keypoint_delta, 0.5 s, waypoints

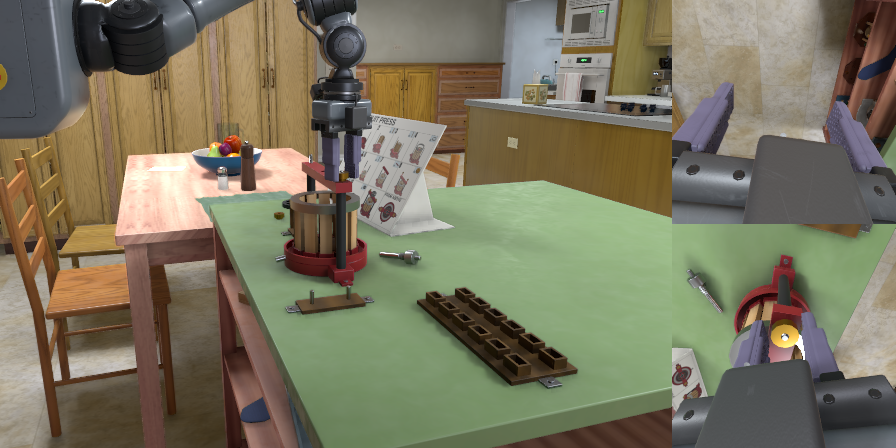R 10 182 993, 0 100 0, -77 0 -64, 35. L -702 83 1336, 0 100 0, 99 0 16, 94. Base. Camera 380, 0 27 96, 100 0 0

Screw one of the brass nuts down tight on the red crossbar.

R499500500488500501512500499 L500500500 B500500500
